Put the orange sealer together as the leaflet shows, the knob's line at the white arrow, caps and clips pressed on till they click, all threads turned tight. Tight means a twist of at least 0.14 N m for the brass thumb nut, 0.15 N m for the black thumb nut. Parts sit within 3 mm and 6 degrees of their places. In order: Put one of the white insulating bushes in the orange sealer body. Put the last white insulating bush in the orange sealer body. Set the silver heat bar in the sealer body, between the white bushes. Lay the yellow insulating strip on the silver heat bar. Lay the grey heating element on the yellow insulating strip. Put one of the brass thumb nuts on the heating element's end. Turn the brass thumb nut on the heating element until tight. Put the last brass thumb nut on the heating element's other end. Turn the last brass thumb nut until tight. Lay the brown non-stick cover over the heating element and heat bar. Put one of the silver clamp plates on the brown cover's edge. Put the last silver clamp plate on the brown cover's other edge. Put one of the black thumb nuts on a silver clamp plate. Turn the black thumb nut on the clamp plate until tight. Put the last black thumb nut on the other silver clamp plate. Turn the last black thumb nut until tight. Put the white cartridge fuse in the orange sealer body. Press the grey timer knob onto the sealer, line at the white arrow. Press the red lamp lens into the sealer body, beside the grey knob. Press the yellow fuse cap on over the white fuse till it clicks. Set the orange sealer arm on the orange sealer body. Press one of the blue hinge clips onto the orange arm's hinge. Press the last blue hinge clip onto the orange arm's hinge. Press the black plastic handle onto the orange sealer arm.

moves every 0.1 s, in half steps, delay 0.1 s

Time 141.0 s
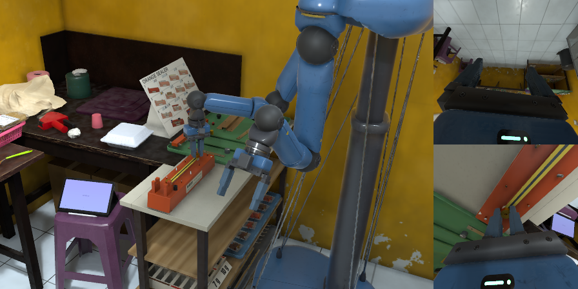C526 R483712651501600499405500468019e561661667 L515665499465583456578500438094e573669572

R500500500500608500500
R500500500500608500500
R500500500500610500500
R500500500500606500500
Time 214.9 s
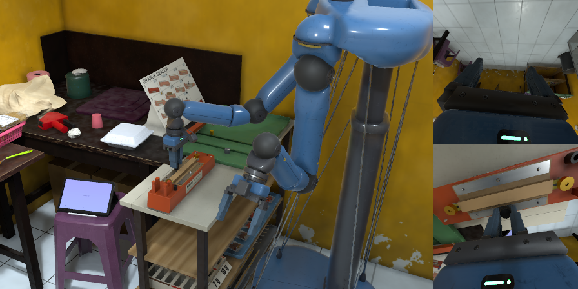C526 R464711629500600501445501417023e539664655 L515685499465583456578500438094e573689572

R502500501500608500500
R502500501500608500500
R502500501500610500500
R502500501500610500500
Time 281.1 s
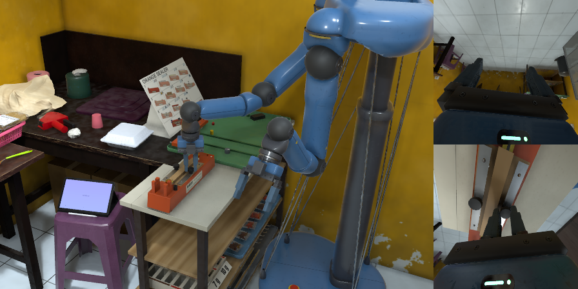C526 R479712622500600500600500498023e547650664 L527685526465583456578500438094e585689599

R501500503502614501500
R501500503502614501500
R501500503500614500500
R501500503500612500500
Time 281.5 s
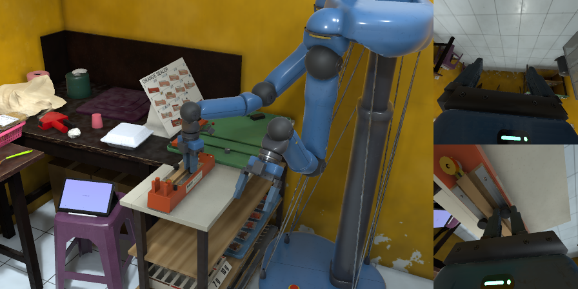C526 R479712623500600500563500422023e547650664 L527685526465583456578500438094e585689599

R501500503500612500500
R501500503500614500500
R501500503500614500500
R502500501500614500500
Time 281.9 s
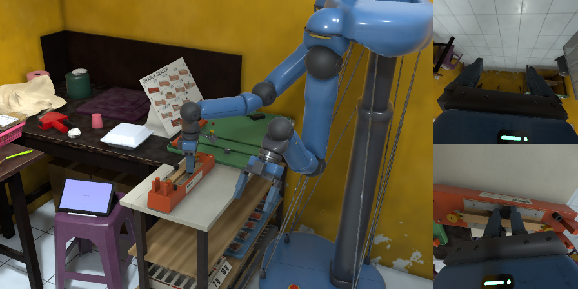C526 R479712623500600500481500402023e547650664 L527685526465583456578500438094e585689599

R502500501500614500500
R502500501498614499500
R502500501498614499500
R502500501500610500500
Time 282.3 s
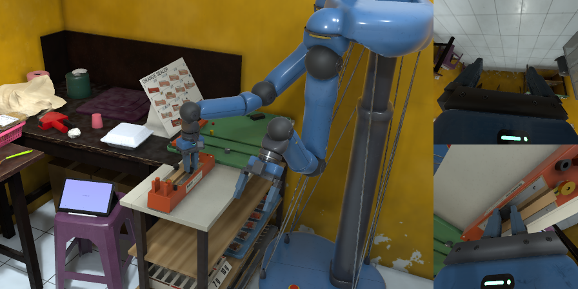C526 R479712623500600500413500451023e547650664 L527685527465583456578500438094e585689599

R502500501500594500500
R502500501500570500500
R502500501500540500500
hold
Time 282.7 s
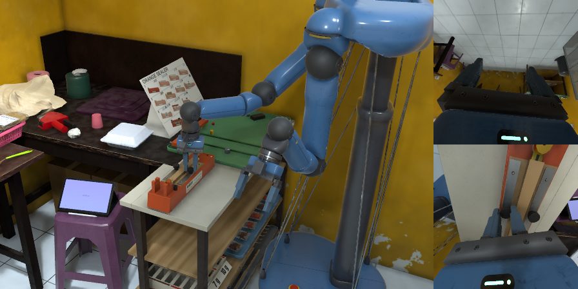C526 R479712623500600500401500510023e547650664 L527685527465583456578500438094e585689599

hold
R502500501500502500510
R502500501500502500507
hold
R500500500
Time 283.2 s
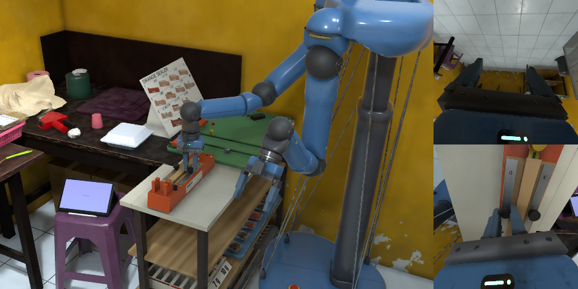C526 R479712623500600500401500513028e547650664 L527685526465583456578500438094e585689599

hold
hold
hold
hold
R500474500
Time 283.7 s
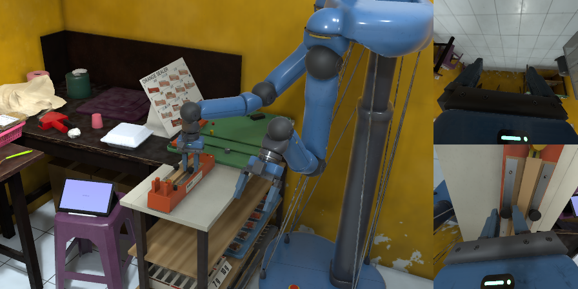C526 R479712623500600500401500514030e547650664 L527685527465583456578500438094e585689599

R500450500
R500450500
R502464501
R502480501
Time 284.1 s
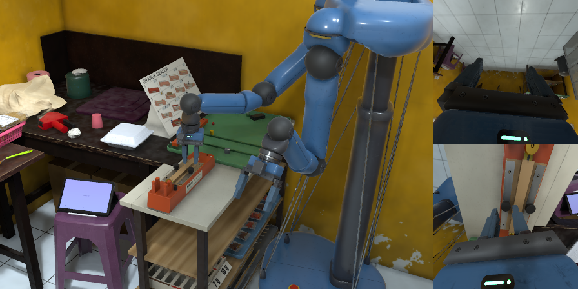C526 R479703623500600500401500514030e547650664 L527685527465583456578500438094e585689599

R500494500
hold
hold
hold
B501507500
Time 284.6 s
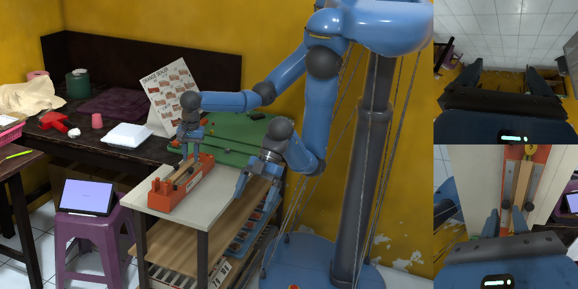C526 R479702623500600500401500514030e547650664 L527685527465583456578500438094e585689599

B503519500
B506532500
B508541500
B508548500
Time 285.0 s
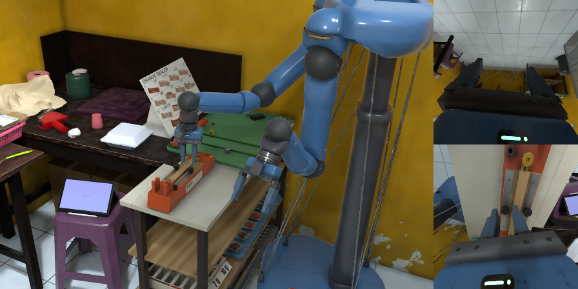C526 R476701617500600499401500514030e544650657 L525684521464582455578500438094e582689592

B509550500
B509547500
B507541500
B505533500
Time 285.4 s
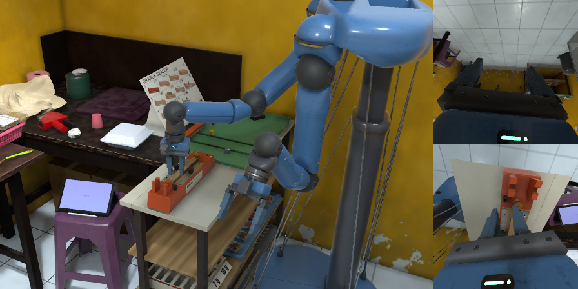C526 R466702595500600500401500514030e535650637 L514685499465583456578500438094e573689572

B504522500
hold
hold
hold
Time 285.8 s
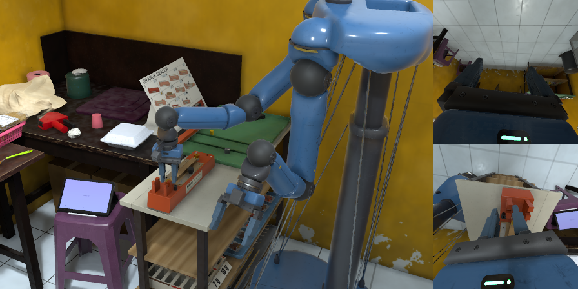C526 R462702585500600500401500514030e530650627 L510686489465583457578500438094e569689563

hold
hold
hold
hold
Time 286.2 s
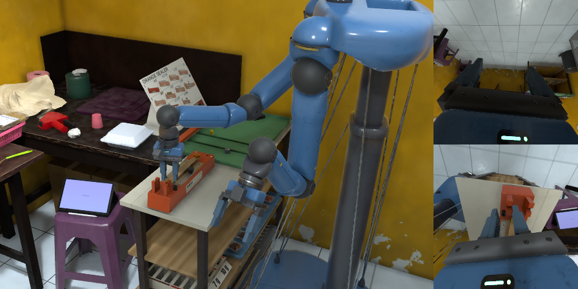C526 R462701587500600500401500514030e531650628 L511684491464582456578500438094e569689563

hold
hold
hold
R488496524
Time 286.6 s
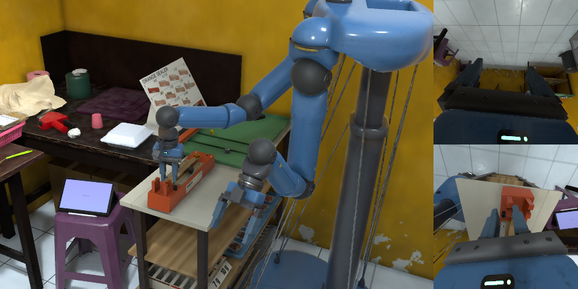C526 R462702587500600500401500514030e531650628 L511685491465583456578500438094e569689563

R475492551
R467494578
R463498595
R465502602500502500500
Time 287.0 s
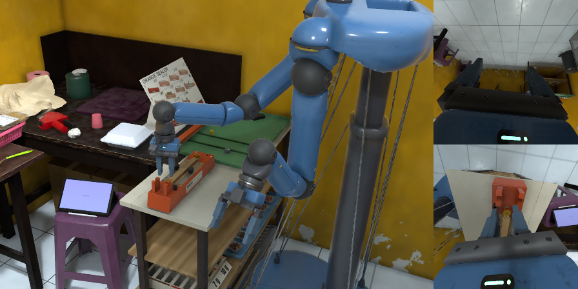C526 R458700597500600500401500514030e529651633 L511685490465583456578500438094e569689563

R467502603
R469502603
R473502605500500500488
R479504605
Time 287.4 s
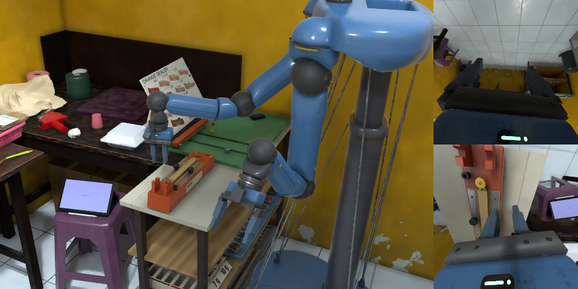C526 R450701620500600500401500515030e526653644 L511685491465583456578500438094e569689563

R481504605
R484504608
R491502608
R495502608502502501500
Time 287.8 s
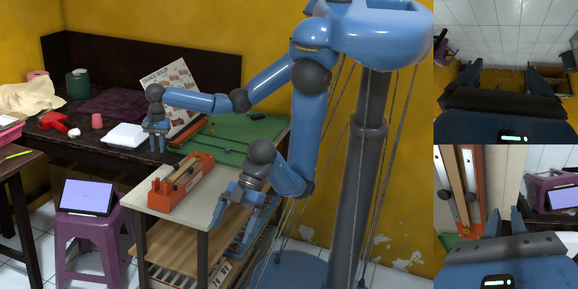C526 R446702644500600499401500515018e524654656 L511685491465583456578500438094e569689563

R497502606
R502502606
R506504607
R510504608
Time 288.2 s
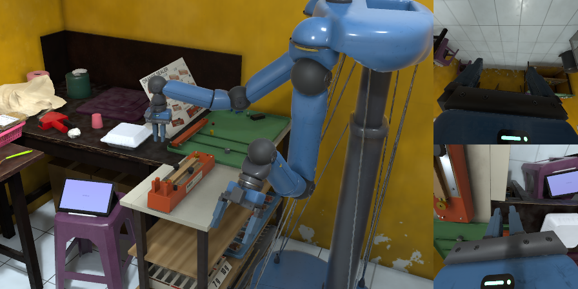C526 R445702668500600500401500515018e524656667 L511685490465583456578500438094e569689563

R514504607
R520502607
R525502607
R528502603
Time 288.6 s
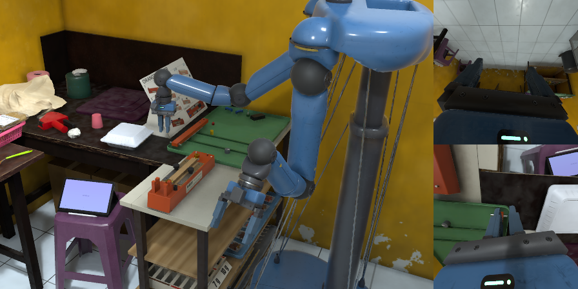C526 R448703692500600500401500515018e526657678 L511685491465583456578500438094e569689563

R530502602
R535504601
R540504599
R544504598500502500500
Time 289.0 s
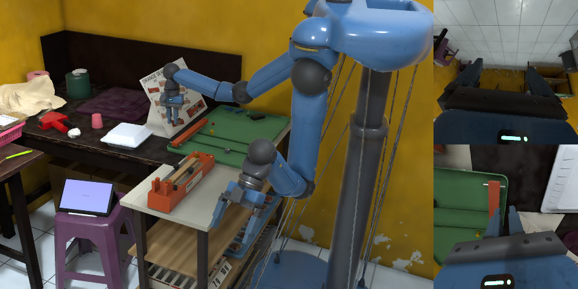C526 R455704715500600500401500515018e530658689 L511685491465583456578500438094e569689563

R547502597
R552502594
R557504592
R559504590
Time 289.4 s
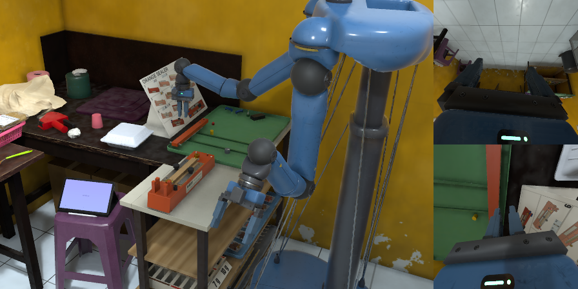C526 R466705736500600499401500516018e535659699 L511685491465583456578500438094e569689563

R562502589
R566504584
R571504581
R574504578
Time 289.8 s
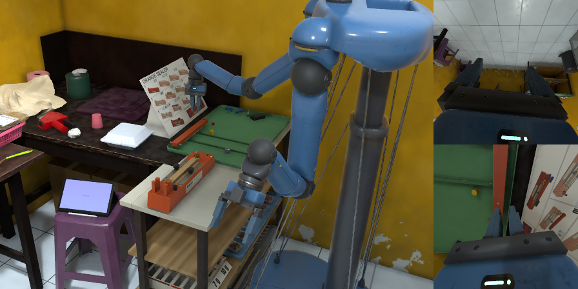C526 R480706756499600499401500516018e542660708 L511685491465583456578500438094e569689563

R575504574501502498500
R578506571
R583506569
R586506565
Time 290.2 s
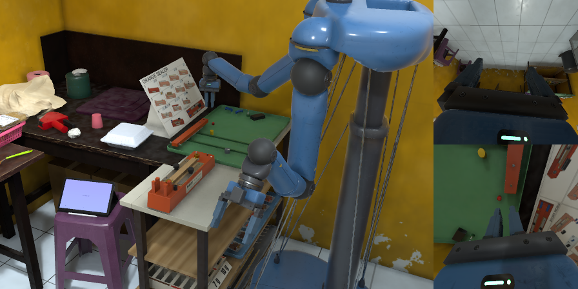C526 R496707773500600499401500517018e550661715 L511685491465583456578500438094e569689563

R587504562
R591506556
R594508553
R594508547
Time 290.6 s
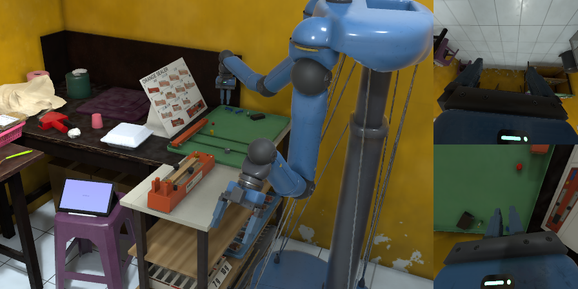C526 R516708787500600499401500517018e560662721 L511685491465583456578500438094e569689563

R593508543
R585510536500502500500
R571510527
R553510517
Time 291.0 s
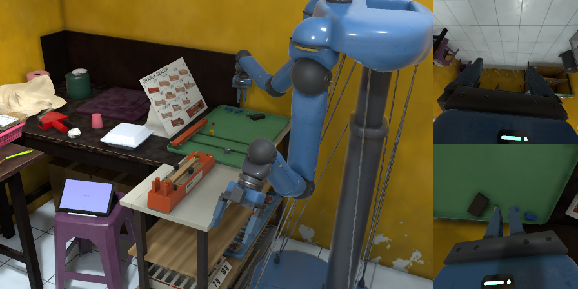C526 R537711796500600499402500518018e569663725 L511685491465583456578500438094e569689563

R534510511
R515510505
R504510501
R500508500
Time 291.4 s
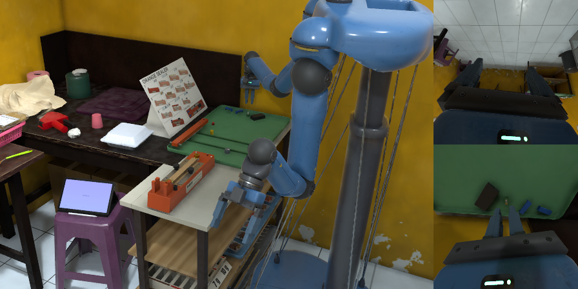C526 R545713799500600499402500518018e573664725 L511685491465583456578500438094e569689563

R500506500
R500506500
hold
R500502500
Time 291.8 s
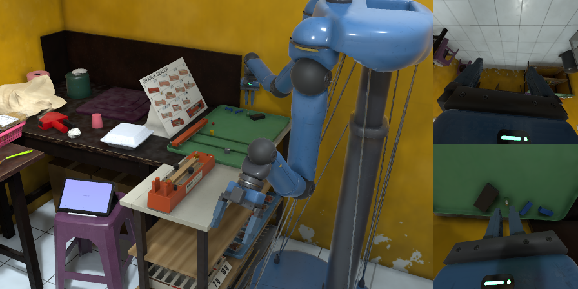C526 R545715799500600499402500518018e573664725 L511685491465583456578500438094e569689563

hold
hold
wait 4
R499518502
R497536503502500501500
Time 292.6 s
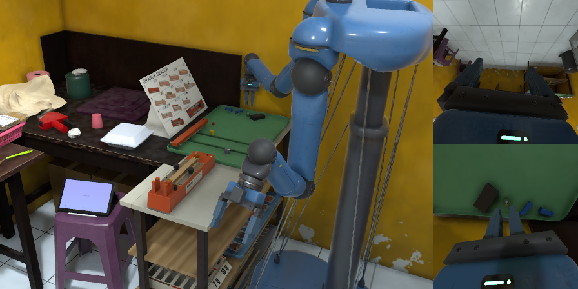C526 R545715799500600499402500518018e573664725 L511685491465583456578500438094e569689563

R497536503
R499530502
R500524500
R500520500
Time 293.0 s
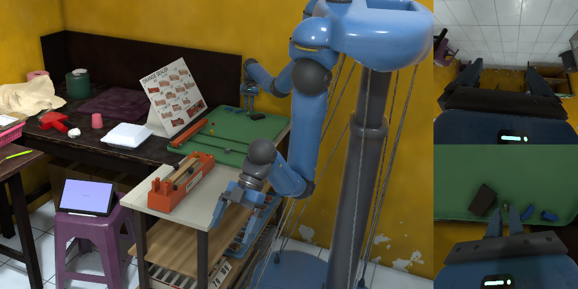C526 R545723800500600500402500518018e573664725 L511685491465583456578500438094e569689563

R500512500
hold
hold
R501500498500500500488
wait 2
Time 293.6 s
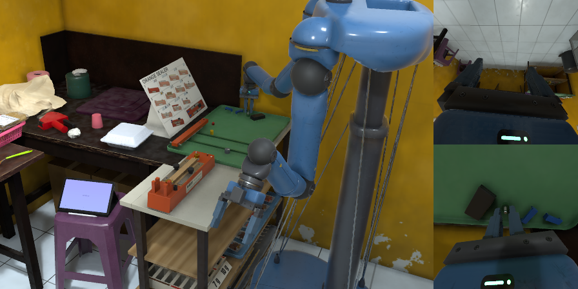C526 R545726800500600500402500518018e573664725 L511685491465583456578500438094e569689563

hold
hold
hold
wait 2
R500478500
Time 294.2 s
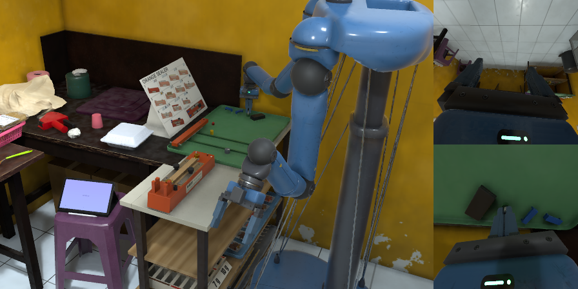C526 R545726800500600500402500518005e573665725 L511685491465583456578500438094e569689563

R496458499
R476452490
R450456480
R424464469
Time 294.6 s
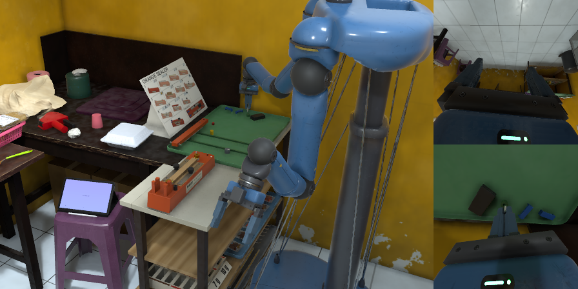C526 R542718799499600500402499518005e572665724 L511685491465582456578500438094e569689563

R408474458
R406482451
R407484449500500500500
R409486444
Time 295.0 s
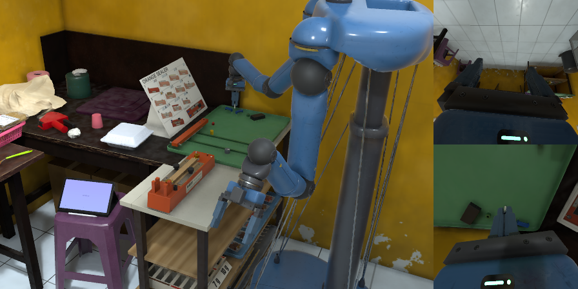C526 R524712790500600501402500518005e563664721 L511685491465583456578500438094e569689563

R413488438
R414488435
R416490433
R421492431
